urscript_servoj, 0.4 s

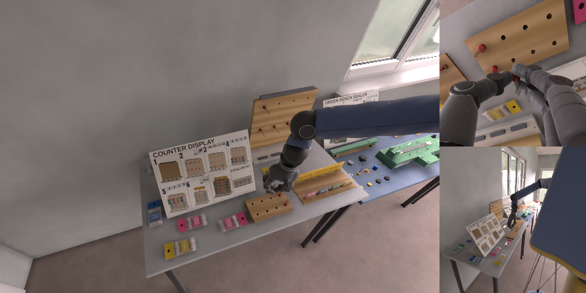R joints 92 54 -115 126 -66 -19 81, 592 -282 873, 12 3 -99, 22 97 5, 0, tips 0 -12 177, 15 8 178, -15 13 178. Torso joints 779. Base. Camera 139 -12 1597, 71 -5 -71, -8 -100 0
servoj([1.6020, 0.9467, -2.0052, 2.1976, -1.1539, -0.3250, 1.4107])
rq_move(255)
set_thumb([0.000, -0.012, 0.177])
set_index([0.015, 0.008, 0.178])
set_middle([-0.015, 0.013, 0.178])
set_torso([0.779])
set_base([0.000, 0.000, 0.0000])

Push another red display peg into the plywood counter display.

servoj([1.6251, 1.1576, -1.9605, 2.2889, -0.8900, -0.5756, 1.0765])
set_thumb([0.000, -0.009, 0.176])
set_index([0.015, 0.007, 0.178])
set_middle([-0.015, 0.009, 0.177])
set_torso([0.773])
set_base([0.000, 0.000, 0.0006])
